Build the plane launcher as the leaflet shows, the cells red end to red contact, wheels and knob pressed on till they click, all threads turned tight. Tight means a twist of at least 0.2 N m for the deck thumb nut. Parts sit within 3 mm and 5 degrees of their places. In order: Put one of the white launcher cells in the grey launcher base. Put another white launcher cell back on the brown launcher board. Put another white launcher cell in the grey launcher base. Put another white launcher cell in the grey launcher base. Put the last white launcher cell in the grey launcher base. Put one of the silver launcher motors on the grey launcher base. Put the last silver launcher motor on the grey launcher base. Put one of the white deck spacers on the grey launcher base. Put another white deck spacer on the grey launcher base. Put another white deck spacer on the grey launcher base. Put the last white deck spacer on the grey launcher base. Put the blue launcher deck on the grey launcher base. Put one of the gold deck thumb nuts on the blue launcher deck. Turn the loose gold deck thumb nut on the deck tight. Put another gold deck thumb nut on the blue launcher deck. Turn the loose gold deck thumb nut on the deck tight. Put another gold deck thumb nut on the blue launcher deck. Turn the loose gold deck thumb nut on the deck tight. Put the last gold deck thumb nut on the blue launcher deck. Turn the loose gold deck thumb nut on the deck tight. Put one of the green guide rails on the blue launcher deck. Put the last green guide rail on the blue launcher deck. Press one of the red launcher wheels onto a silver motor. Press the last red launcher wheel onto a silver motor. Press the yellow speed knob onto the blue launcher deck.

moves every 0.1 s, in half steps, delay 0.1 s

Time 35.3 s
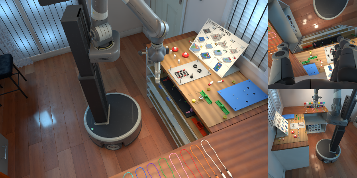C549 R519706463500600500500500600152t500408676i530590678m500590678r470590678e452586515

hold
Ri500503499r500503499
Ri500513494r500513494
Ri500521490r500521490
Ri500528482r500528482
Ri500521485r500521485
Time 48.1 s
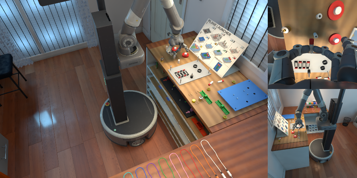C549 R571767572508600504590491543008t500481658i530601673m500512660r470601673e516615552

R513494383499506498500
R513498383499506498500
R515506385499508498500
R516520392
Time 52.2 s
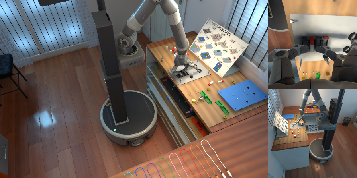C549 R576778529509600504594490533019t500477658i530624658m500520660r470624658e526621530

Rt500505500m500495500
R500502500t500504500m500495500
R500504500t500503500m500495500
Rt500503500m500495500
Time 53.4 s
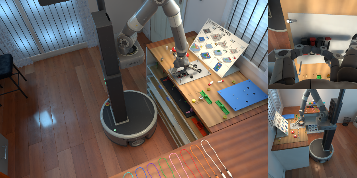C549 R576783529509600503594490533000t500485657i530621660m500506655r470621660e529624529

Rt500503498i500497502m500499502r500497502
hold
Rt500504498i500497503m500497501r500496503
R498506501t500504499i500497502m500498502
R500486506500498500500t500496506i500501500m500508510r500501500
R503464516500494500500t500475516i500505496m500527518r500505496
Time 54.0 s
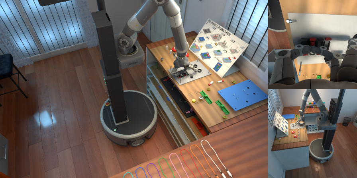C549 R576783529509600503594490533000t500485657i530617664m500506655r470616663e529624529

R513456552500480500500t500463517i500508493m500541518r500508494
R521464590500466503500t500462513i500506495m500542513
R527476611498458504500m500528506
R529486620498456504500
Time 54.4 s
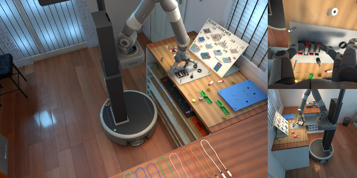C549 R579775540508600505588491547061t500456674i530620661m500541676r470623658e525620534

R529492620498454501500
R530496622498454501500t500499499
R530498622498456501500
R530496622498454501500
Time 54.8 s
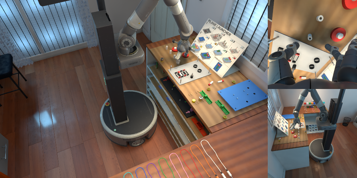C549 R585772567504600505566494575089t500443676i530623658m500555678r470625657e529622545

R527496621498454501500
R528496618498456501500
R529498620498456501500
R530498622498454501500
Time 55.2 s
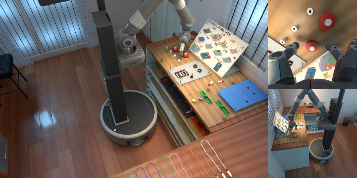C549 R592772594501600503536496593089t500443676i530623658m500555678r470625657e537628555

R530496622497454500500
R532496620499456498500
R542496617499458498500
R555498608499460498500
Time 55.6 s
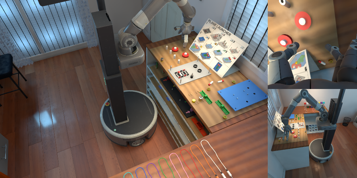C549 R598771621499600501501499600089t500443676i530623658m500555678r470625657e545638568

R574500587499468498500
R589498564500478497500
R599500536502488499500
R601506516
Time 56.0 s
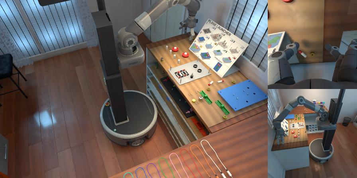C549 R614770641499600499476501597089t500443676i530623658m500555678r470625657e553655580

R580514505
R552520503
R528516502
R514512501
